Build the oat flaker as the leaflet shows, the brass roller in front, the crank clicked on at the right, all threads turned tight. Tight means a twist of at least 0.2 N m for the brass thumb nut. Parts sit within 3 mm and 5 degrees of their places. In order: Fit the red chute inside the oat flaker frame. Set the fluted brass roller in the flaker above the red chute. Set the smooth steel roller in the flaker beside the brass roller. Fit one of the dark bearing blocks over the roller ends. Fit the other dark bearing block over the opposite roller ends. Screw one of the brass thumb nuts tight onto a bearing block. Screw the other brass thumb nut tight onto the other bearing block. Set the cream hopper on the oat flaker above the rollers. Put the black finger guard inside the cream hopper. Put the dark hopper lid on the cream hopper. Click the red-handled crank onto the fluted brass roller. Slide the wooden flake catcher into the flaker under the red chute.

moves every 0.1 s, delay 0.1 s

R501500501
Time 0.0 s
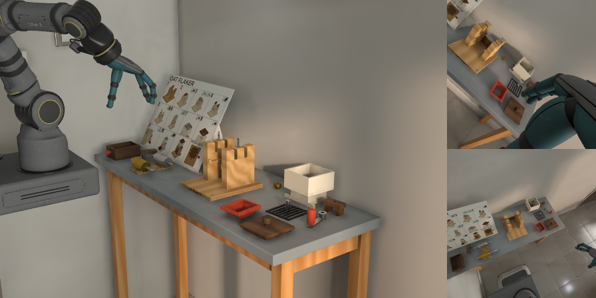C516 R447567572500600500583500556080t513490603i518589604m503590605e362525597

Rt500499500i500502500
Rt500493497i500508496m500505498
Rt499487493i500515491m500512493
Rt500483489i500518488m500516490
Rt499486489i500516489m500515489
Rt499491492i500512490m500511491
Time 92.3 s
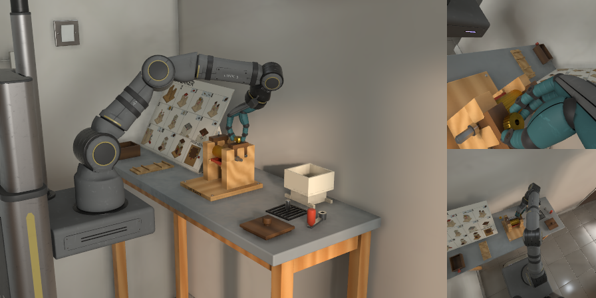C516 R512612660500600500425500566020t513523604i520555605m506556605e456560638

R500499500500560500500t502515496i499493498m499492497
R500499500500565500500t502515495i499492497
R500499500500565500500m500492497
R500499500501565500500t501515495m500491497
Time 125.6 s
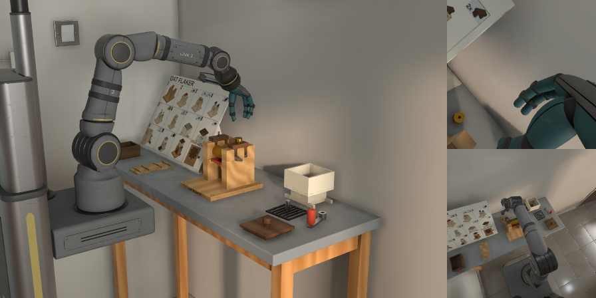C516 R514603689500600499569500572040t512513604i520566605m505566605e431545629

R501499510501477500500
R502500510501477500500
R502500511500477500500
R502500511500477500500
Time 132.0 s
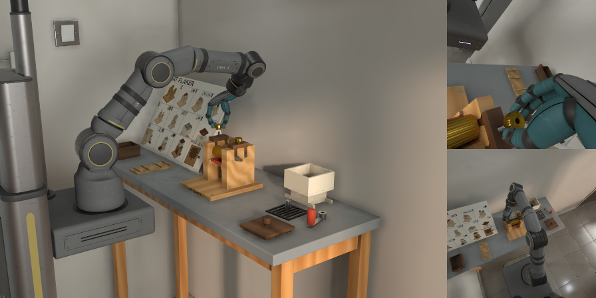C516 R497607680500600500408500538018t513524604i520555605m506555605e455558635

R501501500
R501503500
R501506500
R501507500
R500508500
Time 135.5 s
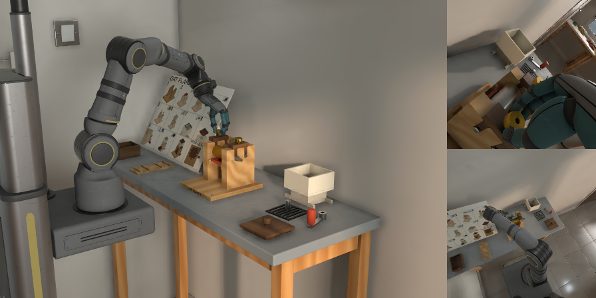C516 R497612681500600501550501413017t513525604i520555605m505555605e441550636

R501499500499543501500t501504499i500498499m500498499
R501499499499521500500t501500500i500501500m500501500
Rt501499500i500501500m500501500
R500499499499497500500t501498500i500502500m500501500
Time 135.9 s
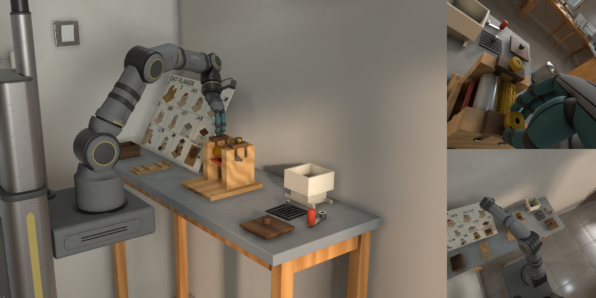C516 R497612681500600500514500401021t512523604i520556605m505557605e447555642

R501499500500477501500t501498500i500503500m500502500
R500499500500455501500t500497500i500503500m500503500
R500499499500440500500
R499499499500435500500t500497500m500502500
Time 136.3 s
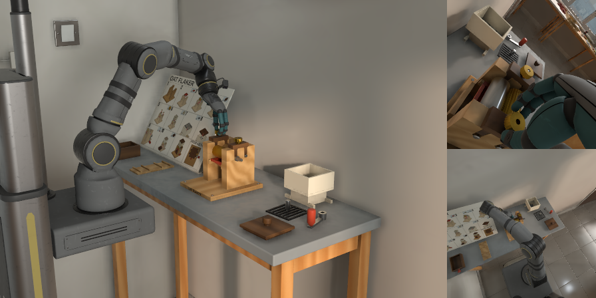C516 R497612681500600500557500418026t513520604i520559605m505559605e440549636

R500499499500434500500
R500499499500435500500i500501500
R499499499500437500500
R499500499501439500500
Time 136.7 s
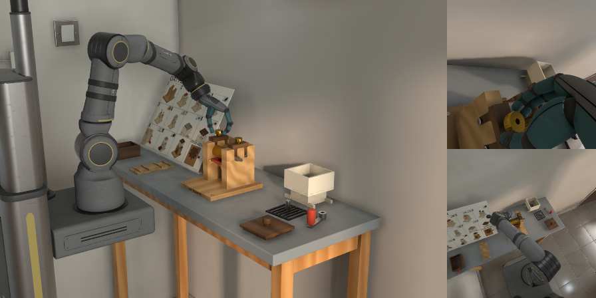C516 R497612681499600499599501486029t513519604i520560605m505560605e423543624

R501499499501444500500
R502498499502450499500
R503498499501454500500
R503499499501455500500
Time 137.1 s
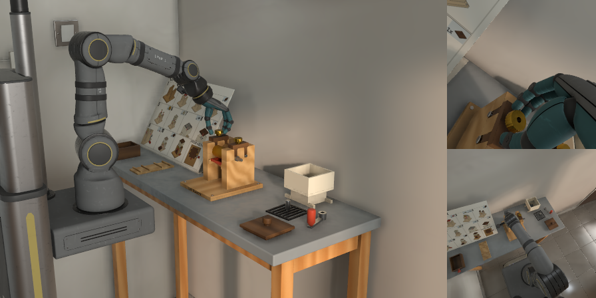C516 R496612680500600499586501551029t513519604i520560605m505561605e416542620

R503499500501454500500
R502499500501452500500
R502499501501446500500
R502499501501439501500
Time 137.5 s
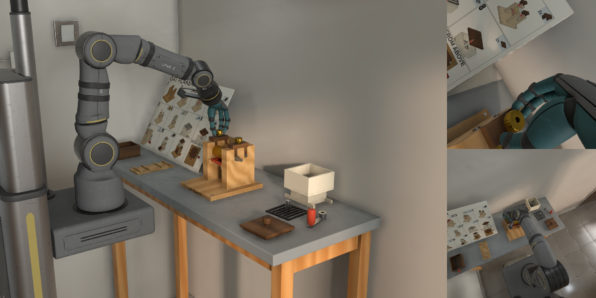C516 R497612680500600499542501591029t513519604i520560605m505561605e423543621

R502499501501435501500
R501500500501434501500
R501500500501434501500
R501500500500434501500
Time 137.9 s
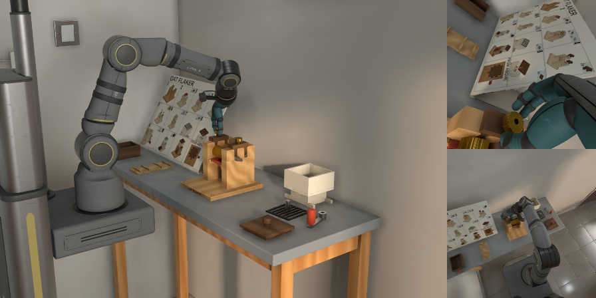C516 R497612681501600500461500592029t513519604i520560605m505561605e440547628

R501501499500434501500
R501501499500439501500t500503500i500498500m500496500
R501501499500460501500t500505500i500492500m500495500
Ri500493500m500495500
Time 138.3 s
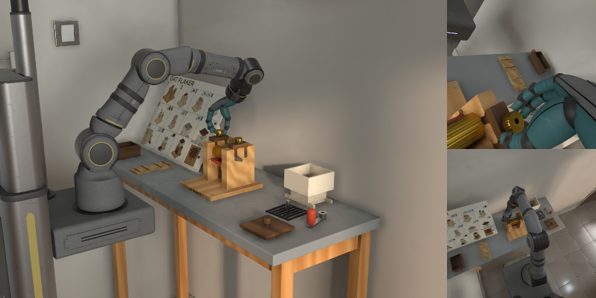C516 R498612681500600501409500542024t513521604i520558605m505558605e454557635

R500500499499496500500t500504500i500496500m500495500
R500500499499504500500t500504500i499502500m500497500
R500500499499525500500t500502499i499498499m500498499
R500500499500547500500t501508498i499494499m500496498
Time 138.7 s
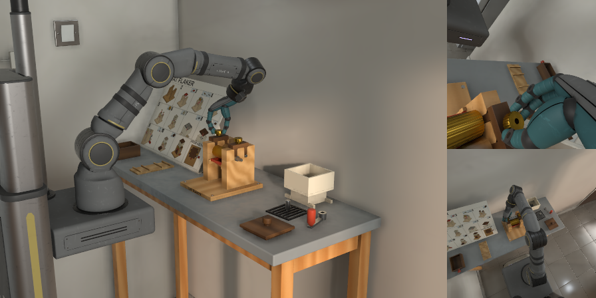C516 R497612681500600500412500548020t512523604i520556605m505555606e454557634

R500499499500561500500t501510497i499493498m500495497
R500499499501565500500t502511497i499493499m500494498
R500499499500566500500t502513496i499493498
R500499499500566500500t503514496m499493498
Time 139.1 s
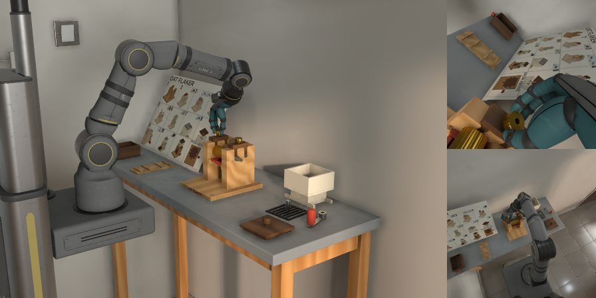C516 R497612681500600499472501596018t512524604i520555605m506555605e438547627

R500499500500566500500i499492498m499493497
R500499499500564500500
R500499499500558499500
R500499500501551499500
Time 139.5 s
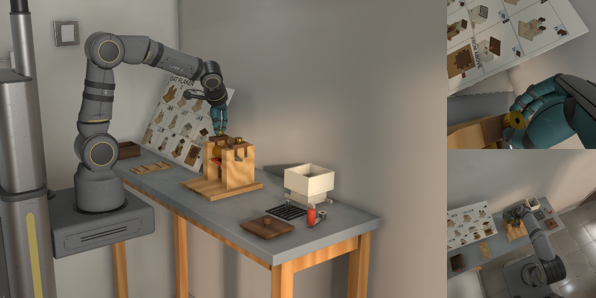C516 R497612680499600499550502587017t513525604i521555606m505555605e422542620

R500499500501547499500
R499499501500545499500
R500499501500545499500
R500500501500547499500
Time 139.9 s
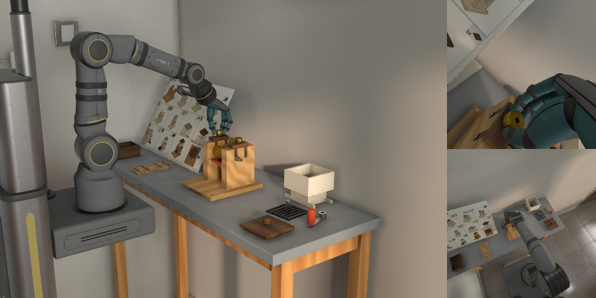C516 R497612681499600500589501545017t513525604i521555606m505555605e416542620

R500499501500552499500
R501499501499557499500
R501499501499562499500
R501499501499565499500
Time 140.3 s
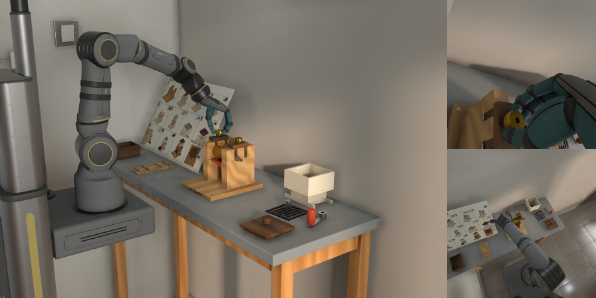C516 R497612681499600500597501477017t513525604i521555606m505555605e424543625

R501499501500566499500
R501499500499566499500e550523533
R501499500499566499500
R501499500499561500500t501509497i498494498m500495498
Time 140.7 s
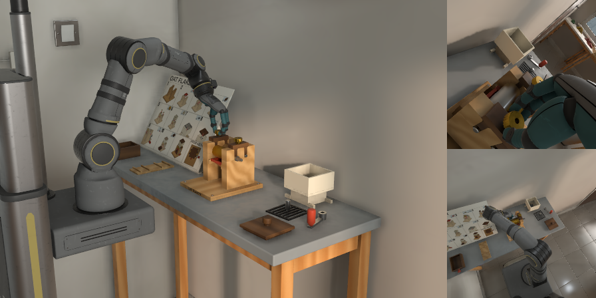C516 R497612681500600501548501413017t513525604i521554606m505555605e442550637

R501499500499541500500t500503500i500498500m500499500
Rt500499500i500501500m500501500
Rt501499500i500502500m500501500
Rt501498500i500502500m500502500
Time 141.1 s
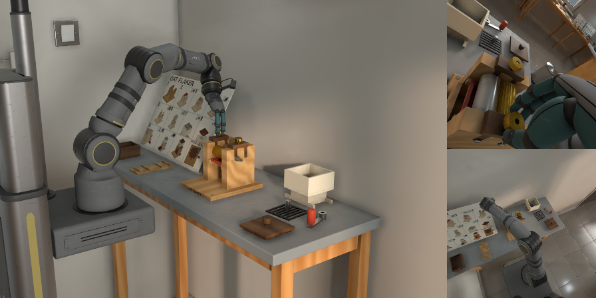C516 R497612681500600500515500401021t512522604i521556606m505557605e447555642

Rt501498500i500502500m500502500
Rt501497500i500504500m500504500
Ri500504500m500502500
Rt500498500m500502500
R501500499500495500500t500498500i499501500
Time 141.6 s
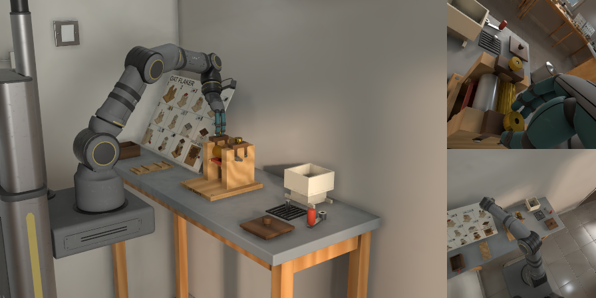C516 R497612681500600500515500401028t513520604i521561606m505560605e448556642

R500500499500475500500
R500500499500454500500
R499499499500440500500
R500499499500435500500
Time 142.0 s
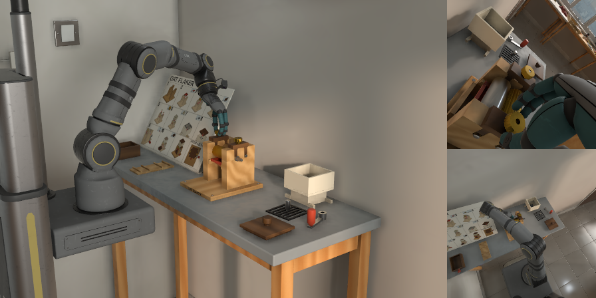C516 R497612681500600500558500419030t513518604i520561606m505561605e439549635

R499499499500434500500
R499499499500435500500
R499499499500437500500
R500499499501440500500
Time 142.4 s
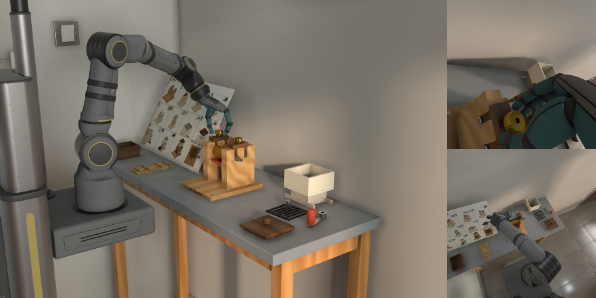C516 R497612681499600499599501488030t513518604i520561606m505561605e422543624

R501499500501445500500
R502498500501451500500
R503498499501454500500
R503499499501455500500
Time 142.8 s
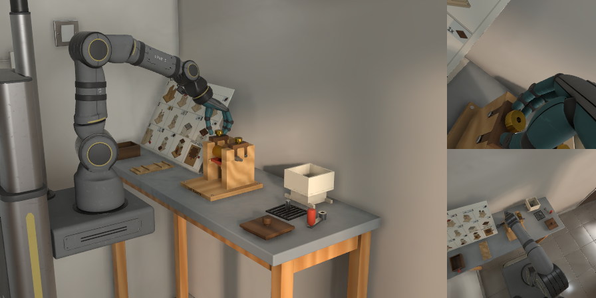C516 R496612680499600499586501552030t513518604i520561606m505561605e416542620

R503499500501454500500
R502500500501451500500
R502499501501445501500
R501499501501439501500
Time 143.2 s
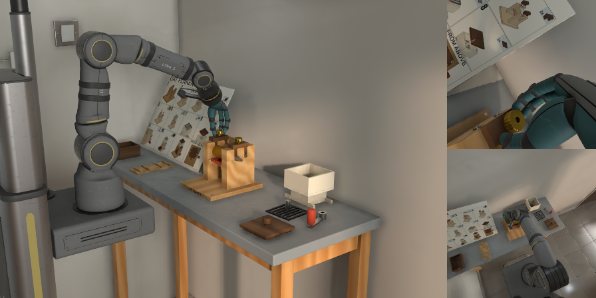C516 R497612680500600498540501592030t513518604i520561606m505561605e423543621

R502499501501435501500
R502500500501434501500
R501500500501433501500
R501500500501434501500
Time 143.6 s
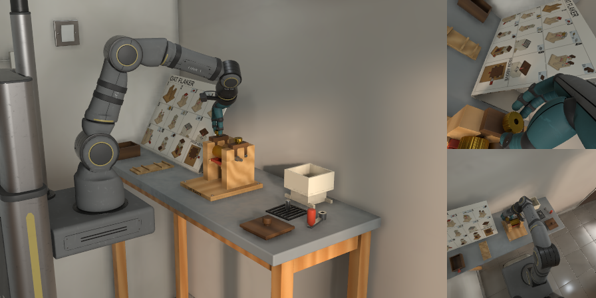C516 R497612681501600500459501591030t513518604i520561606m505561605e441548628

R501500499500434501500
R501501499500441501500t500503501i500494500m500496500
R500501499499462501500t500505501i500493500m500495500
Rt500505500i500493500m500495500
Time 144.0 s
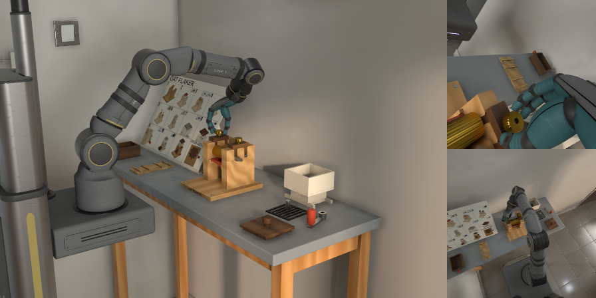C516 R498612681500600501409500542024t513520605i520557606m505558605e455557635

Rt500506500i500498500m500495500
R501500499500507500500t500502499i500497499m500499499
R501500500500528500500t501508498i499494498m500497498
R500500499500549500500t501513496i499492497m500495497
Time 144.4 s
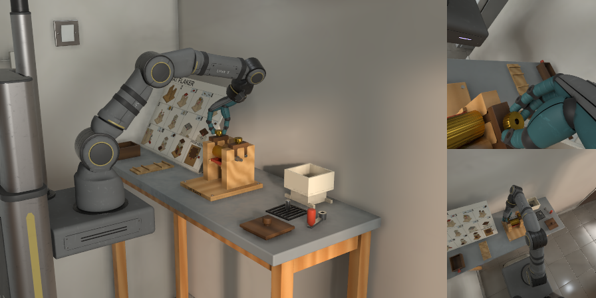C516 R497612681500600500413500549020t512523605i520555606m505556605e453556634

R500499499500561500500i499492498m500494498
R500499499500565500500t502513496
R500499500500565500500t503514496i498492498m500494498
R500499500500565500500t503515495i498491497m500493497
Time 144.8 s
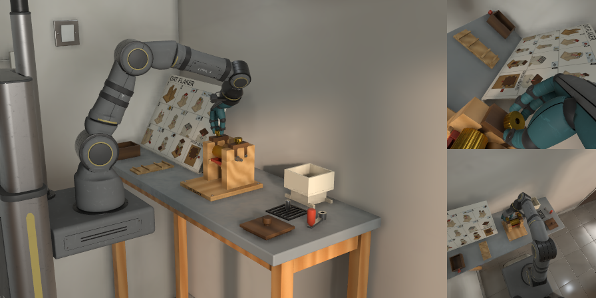C516 R497612681500600499475501597018t511524604i521554605m505555605e438546626

R500499500500565499500t504516495
R500499499500563499500
R500499499500557499500m500493498
R500499500500550499500
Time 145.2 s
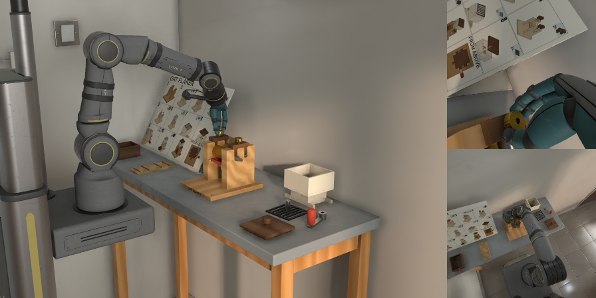C516 R497612680499600499552501585017t512525604i521555605m505555605e421542620

R500499500500546499500
R500499500500544499500
R500499501500544500500
R500499501499547500500
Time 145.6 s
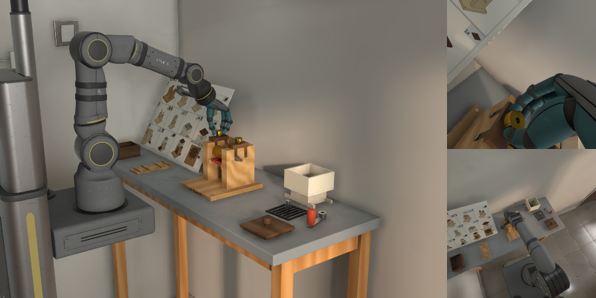C516 R497612681499600500590501543017t512525604i521555605m505556605e416542620

R501499501499552500500
R501499500499558499500t504514496i498489497m499491497
R502499500499562498500
R502498501499564499500
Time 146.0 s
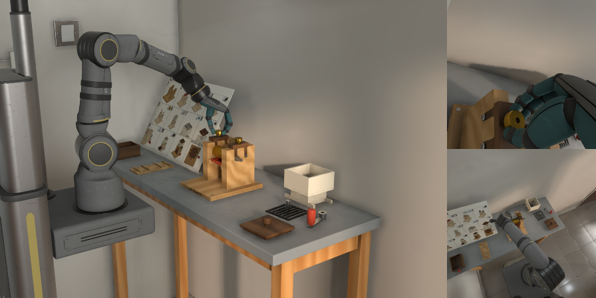C516 R497612681499600501597501475017t513525604i521555606m505555605e424543625

R502498501499565499500
R501499500499566500500e551525534
R501499500498566500500
R501499500498559501500t502510497i499494498m500496498
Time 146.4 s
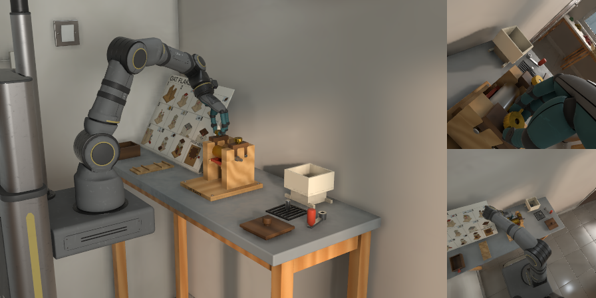C516 R497612681500600501546501411017t513524604i520554606m504554605e442551637

R501499500498538501500t501502500i500499500m500499500
R500499500499517500500t500499500i500501500m500501500
Rt500499500i500501500m500501500
R500500499500494500500t501498500i500502500m500502500
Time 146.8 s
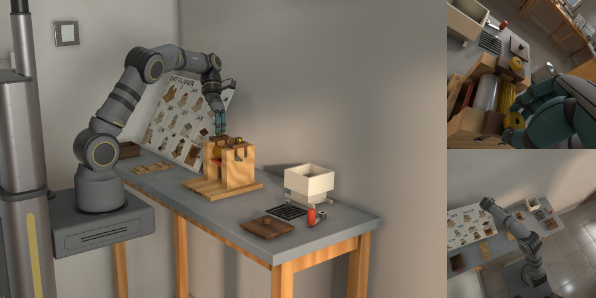C516 R497612681501600500515500401021t512523605i521556606m504556605e447556642

R501500499500473501500t501497500i500502500m500502500
R500499499500451501500t500495500i499506500m500504500
R500499499500439500500t500497500i499504500
R499499499500435500500t500498500m501502500
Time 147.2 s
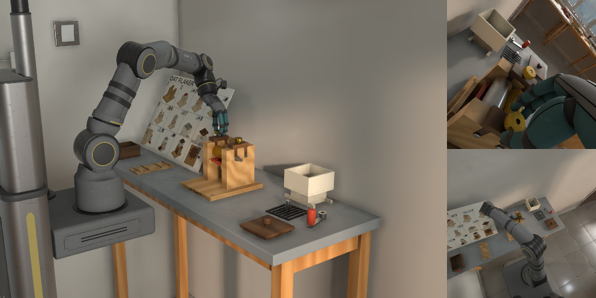C516 R497612681500600500560501420029t512519605i520560606m504560605e439549635

R500499499500435500500
R500499499500435500500
R500499499500437500500
R500499499501440500500
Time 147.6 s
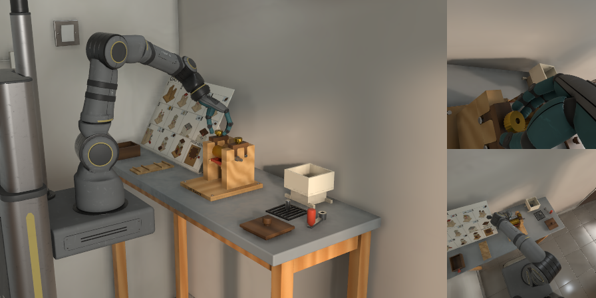C516 R497613681499600499600501490030t513518605i520561606m505560605e422543624

R501499499501446500500
R502498499502451499500
R503499499501454500500
R502499499501455500500
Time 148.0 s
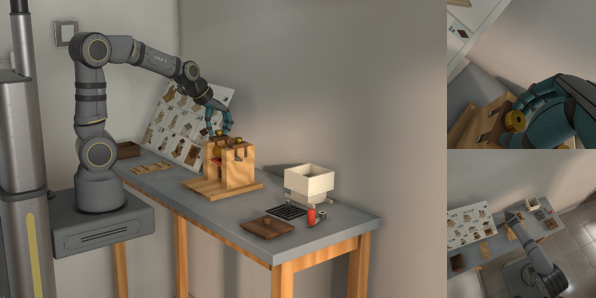C516 R497612680500600499585501553030t513518605i520561606m505560605e416542620

R502499500501454500500
R502499501501451500500
R502499501501444500500
R502499501501438501500
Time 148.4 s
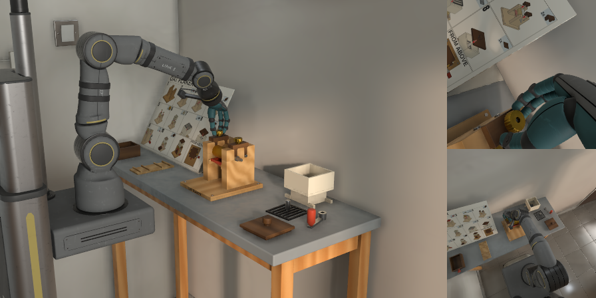C516 R497612680500600499538501592030t513518605i520561606m505560605e423543621

R502499501501434501500
R502500500501434501500
R501500500501434501500
R501500499500434501500
